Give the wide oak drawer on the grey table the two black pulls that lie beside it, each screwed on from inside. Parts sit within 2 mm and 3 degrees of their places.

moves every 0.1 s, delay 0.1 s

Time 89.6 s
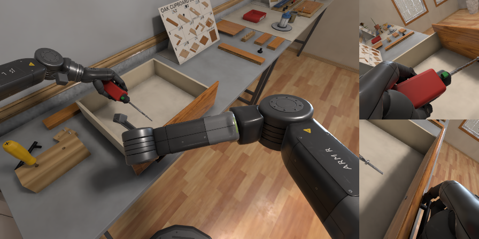C550 R487626327490599514567496575058t515495625i515591626m507545563r490543556l478541551e553571307 L440612371532594488420520444015t521468623i524426626m505451612r490463602l479460600e384556293 E505548

L497520484479500505500
L495522482478501505500
L495525480478501505500
L496529477479501504500
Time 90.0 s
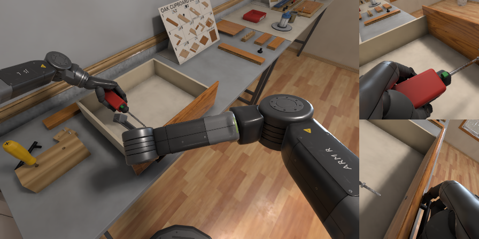C550 R487626327490599514567496575058t515495625i515590626m507545563r490543556l478541551e553571307 L438621363526589462419499442015t521468623i524426626m505451612r490463602l479460600e389557298 E505548

L497532475480501503500
L501529479485501501500
L503525484490500501500
L504514491
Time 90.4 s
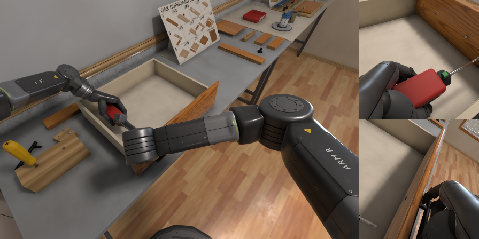C550 R487626327490599514567496575058t515494625i515590626m507545563r490543556l478541551e553571307 L438633355524579444418485444015t521468623i524426626m505451612r490463602l479460600e393563300 E505548

hold
hold
hold
hold
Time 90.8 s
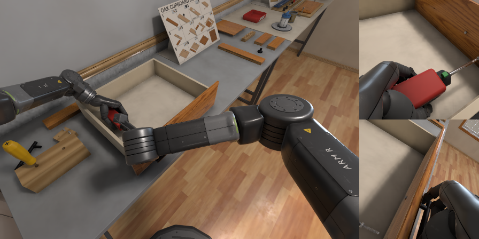C550 R487626327490599514567496575058t515494625i515590626m507545563r490543556l478541551e553571307 L438634354524579443419484444015t521468623i524426626m505451612r490463602l479460600e393564300 E505548

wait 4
L504498497
L506497495500500499500
L506497496
L503497498
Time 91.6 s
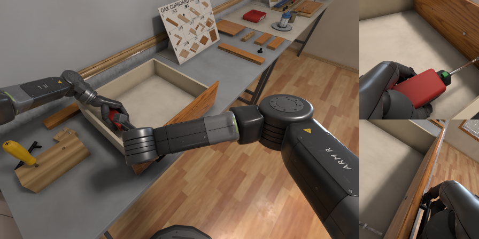C550 R487626327490599514567496575058t515494625i515590626m507545563r490543556l478541551e553571307 L439634353524579443419485444015t521468623i524426626m505451612r490463602l479460600e392563300 E505548

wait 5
L500498499
hold
hold
L501498498500501500500
L502498497
L503498496
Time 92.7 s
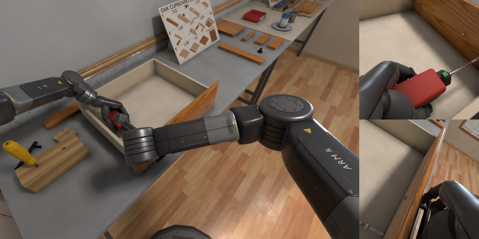C550 R487626327490599514567496575058t515494625i515590626m507545563r490543556l478541551e553571307 L439634353524579443418485444015t521468623i524426626m505451612r490463602l479460600e392564300 E505548

hold
L502497498
hold
hold
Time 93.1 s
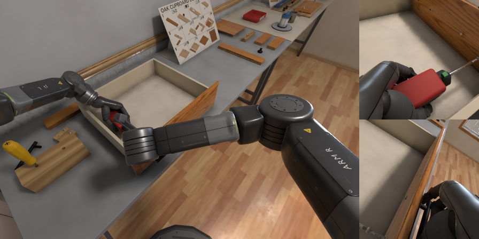C550 R487626327490599514567496575058t515494625i515590626m507545563r490543556l478541551e553571307 L440634352524579443418485445015t521468623i524426626m505451612r490463602l479460600e392563299 E505548

hold
L501498498
L502498498
L503498497
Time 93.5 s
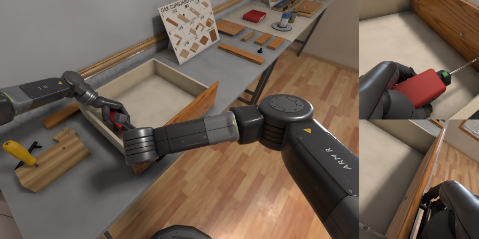C550 R487626327490599514567496575058t515494625i515590626m507545563r490543556l478541551e553571307 L440634352524579443418485445015t521468623i524426626m505451612r490463602l479460600e391563299 E505548

hold
L502498498
hold
hold
L504498497
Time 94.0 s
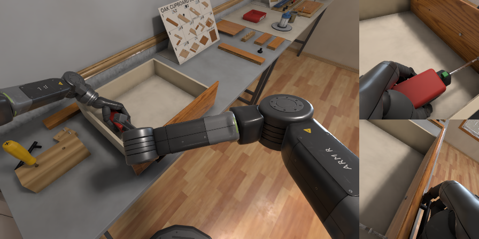C550 R487626327490599514567496575058t515494625i515590626m507545563r490543556l478541551e553571307 L441634351524579443418485445015t521468623i524426626m505451612r490463602l479460600e391563299 E505548

L506498495
R500499500 L508498493
L507497493
L506497494
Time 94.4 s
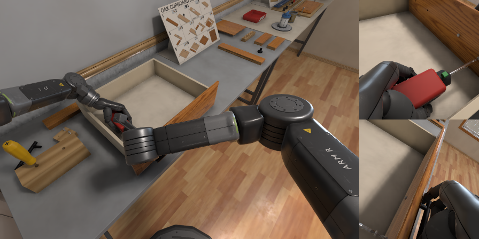C550 R487626327490599514567496574058t515494625i514590626m507545563r490543556l478541551e553571307 L443634350524579443418485445015t521468623i524426626m505451612r490463602l479460600e390563298 E505548

L505498495
L505498496
L505498496
hold
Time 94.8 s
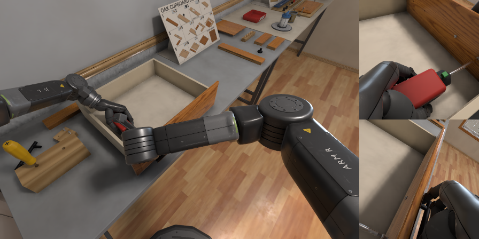C550 R487626327490599514567496574058t515494625i514590626m507545563r490543556l478541551e553571307 L444634348524579443418485444015t521468623i524426626m505451612r490463602l479460600e389562298 E505548

hold
hold
L504498496
L504498496
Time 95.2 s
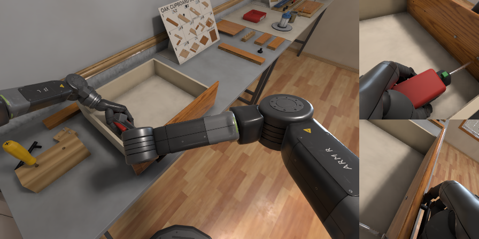C550 R487626327490599514567497574058t514494625i514590626m507545563r490543556l478541551e553571307 L444634348524579443418485444015t521468623i524426626m505451612r490463602l478460600e389562297 E505548

R500499500
hold
hold
hold
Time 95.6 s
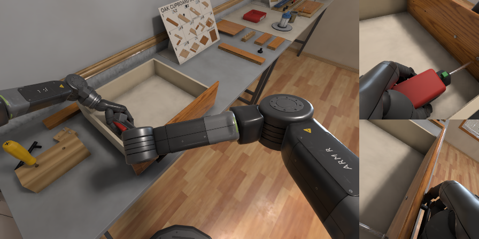C550 R487626327490599513567497574058t514494625i514590626m507545563r490543556l478541551e553571307 L444634348524579443419485444015t521468623i524426626m505451612r490463602l478460600e389562297 E505548

hold
hold
R500499500
L505498496
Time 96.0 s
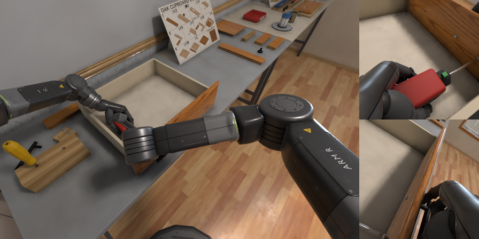C550 R487626327490599513567497574058t514494625i514590626m507545563r490543556l478541551e553571307 L444634348524579443419485444015t521468623i524426626m505451612r490463602l478460600e389562297 E505548

hold
hold
Rt504522503
hold
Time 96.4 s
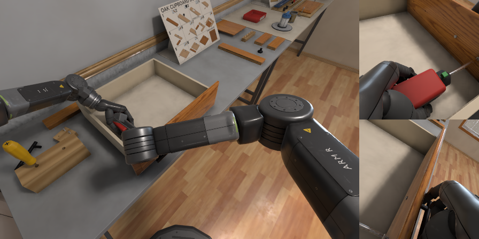C550 R487626327490599513567497574058t514494625i514590626m507545563r490543556l478541551e553571307 L445634348524579443419485444015t521468623i524426626m505451612r490463602l478460600e389562297 E505548

hold
hold
hold
hold
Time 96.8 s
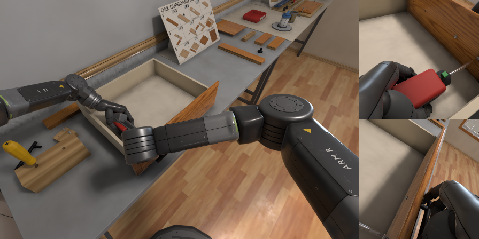C550 R487626327490599513567497575059t514494625i514590626m507545563r490543556l478541551e553571307 L445634348524579443419485444015t521468623i524426626m505451612r490463602l478460600e389562297 E505548

hold
R499499500
hold
hold
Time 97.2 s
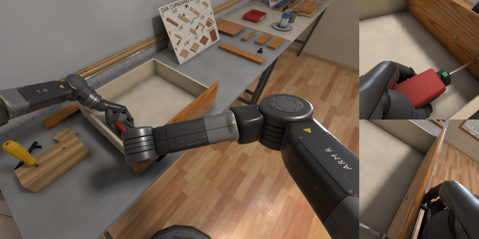C550 R487626327490599513567497574059t514494625i514590626m507545563r490543556l478541551e553571307 L445634348524579443419485444015t521468623i524426626m505451612r490463602l478460600e389562297 E505548

hold
hold
hold
hold
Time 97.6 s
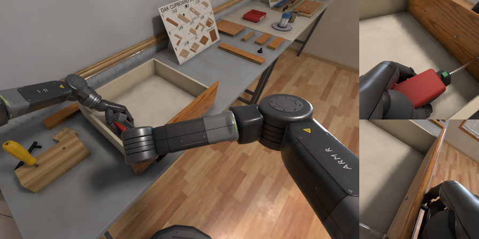C550 R487626327490599513567497574059t514494625i514590626m507545563r490543556l478541551e553571307 L445634348524579443419485444015t521468623i524426626m505451612r490463602l478460600e389562297 E505548

hold
hold
L505498496
L506497495
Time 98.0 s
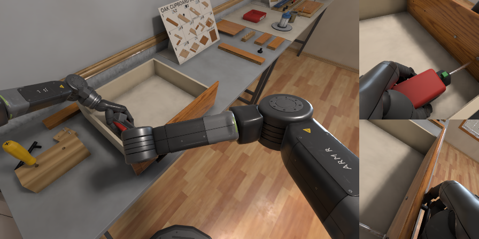C550 R487626327490599513567497574059t514494625i514590626m507545563r490543556l478541551e553571307 L445634348524579443419485444015t521468623i524426626m505451612r490463602l478460600e389562297 E505548

hold
L506498495
L506498495
hold
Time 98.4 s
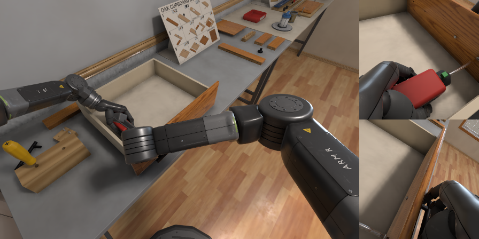C550 R487626327490599513567497574059t513494625i514590626m507545563r490543556l478541551e553571307 L445634348524579443419485444015t520468623i524426626m505451612r490463602l478460600e389562297 E505548

hold
hold
hold
L506498495
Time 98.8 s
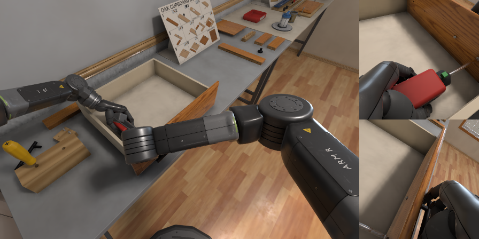C550 R487626327490599513567497574059t513494625i514590626m507545563r490543556l478541551e553571307 L445634348524579443419485444015t520468623i524426626m505451612r490463602l478460600e389562297 E505548

hold
hold
Rt506522503
hold
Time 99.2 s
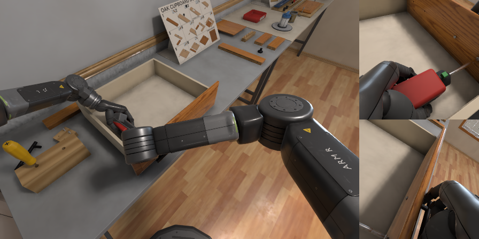C550 R487626327490599513567497574059t514494625i514590626m507545563r490543556l478541551e553571307 L445634347525579443419485444015t520468623i524426626m505451612r490463602l478460600e389562297 E505548

hold
hold
hold
hold
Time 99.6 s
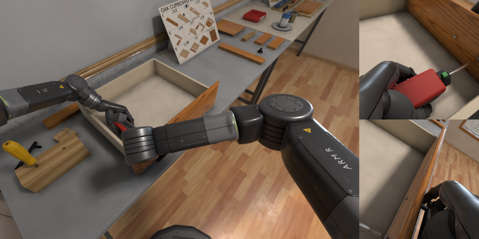C550 R487626327490599513567497575059t514494625i514590626m507545563r490543556l478541551e553571307 L445634347525579443419485444015t520468623i524426626m505451612r490463602l478460600e389562297 E505548

L506498495
Le502497502
R499499500
hold
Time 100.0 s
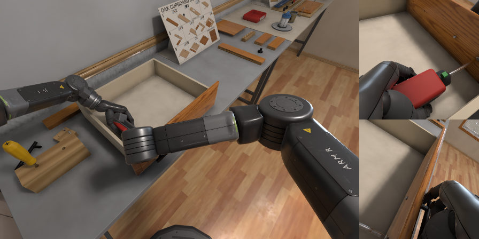C550 R487626327490599513567497575058t514494625i514590626m507545563r490543556l478541551e553571307 L445635347525579443419485444015t520468623i524426626m505451612r490463602l478460600e389562297 E505548

L506498495
hold
hold
hold
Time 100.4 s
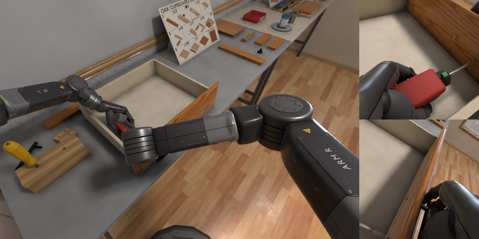C550 R487626327490599513567497575059t514494625i514590626m507545563r490543556l478541551e553571307 L445635347525579443419485444015t520468623i524426626m505451612r490463602l478460600e389562297 E505548

hold
hold
hold
hold
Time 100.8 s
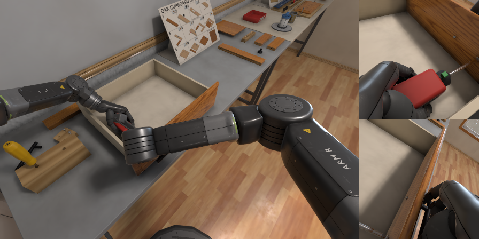C550 R487626327490599513567497575059t514494625i514590626m507545563r490543556l478541551e553571307 L445635347525579443419485444015t520468623i524426626m505451612r490463602l478460600e389562297 E505548

hold
hold
L506498495
hold
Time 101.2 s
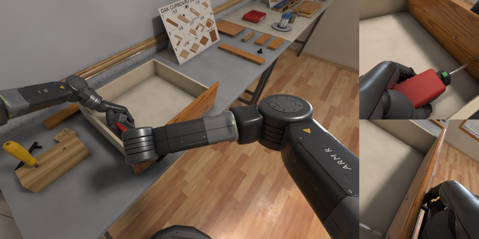C550 R487626327490599513567497575059t514494625i514590626m507545563r490543556l478541551e553571307 L445635347525579443419485444015t520468623i524426626m505451612r490463602l478460600e389562297 E505548

hold
hold
L506497495
hold
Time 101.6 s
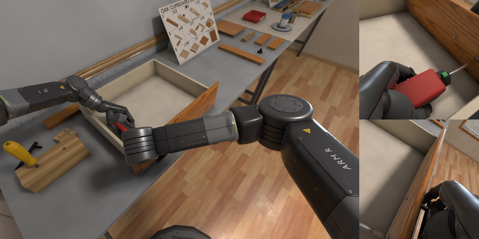C550 R487626327490599513567497575059t514494625i514590626m507545563r490543556l478541551e553571307 L445635347525579443419485444015t520468623i524426626m505451612r490463602l478460600e389562297 E505548

hold
L506498495
hold
hold
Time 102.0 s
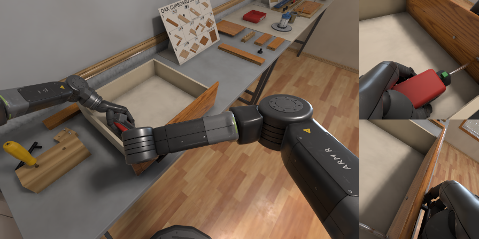C550 R487626327490599513567497575059t514494625i514590626m507545563r490543556l478541551e553571307 L445635347524579443419485444015t520468623i524426626m505451612r490463602l478460600e389561297 E505548

L506498495
hold
hold
hold
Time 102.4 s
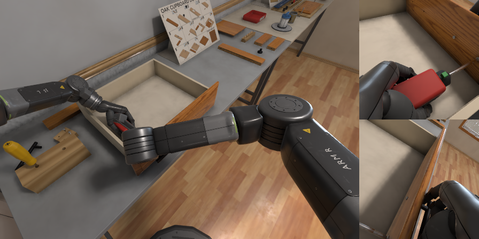C550 R487626327490599513567497575059t514494625i514590626m507545563r490543556l478541551e553571307 L446635347524579443419485444015t520468623i524426626m505451612r490463602l478460600e389562297 E505548

hold
hold
L506498495
hold
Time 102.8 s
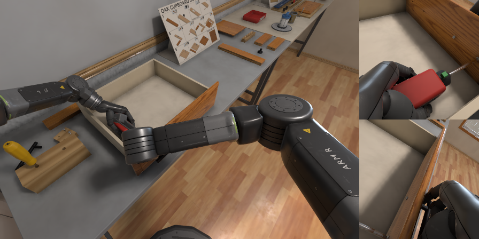C550 R487626327490599513567497575059t514494625i514590626m507545563r490543556l478541551e553571307 L445635347524579443419484444015t521468623i524426626m505451612r490463602l478460600e389562297 E505548

hold
hold
hold
L507498495
